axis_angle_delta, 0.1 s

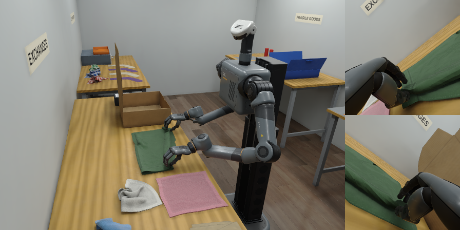R 408 -262 40, 50 -6 -86, 85 -13 51, 18, tips 17 30 123, 25 64 125, 6 65 124, -14 66 122. L 494 129 37, 50 2 -87, -87 -3 -50, 19, tips 16 -30 123, 25 -65 125, 6 -66 125, -14 -67 121. Base. Camera 750 1300 860, -21 -89 -41, -98 22 1

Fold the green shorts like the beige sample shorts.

right position: 0.0 0.0 0.0; gripper: 3.3; thumb: 0.0 -0.7 0.0; index: 0.1 0.7 -0.1; middle: 0.0 0.6 0.0; ring: 0.0 0.4 -0.1
left position: 0.0 0.0 0.0; gripper: 3.3; thumb: 0.0 0.7 0.0; index: 0.1 -0.6 -0.1; middle: 0.0 -0.5 -0.1; ring: 0.0 -0.3 0.0
base: 0.0 0.0 0.0
